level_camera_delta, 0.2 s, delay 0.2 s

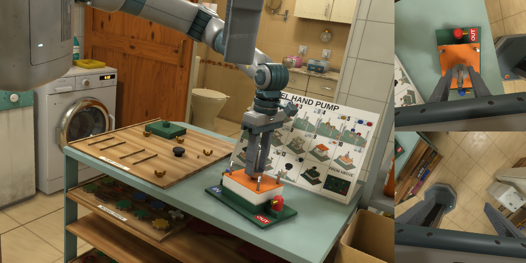R 44 34 395, 0 100 0, -5 0 -100, 128. L 211 419 968, 0 100 0, -72 0 -70, 43. Camera 530, 4 32 95, 99 -11 0

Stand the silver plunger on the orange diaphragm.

R500500500500500500500 L500508500500500500492
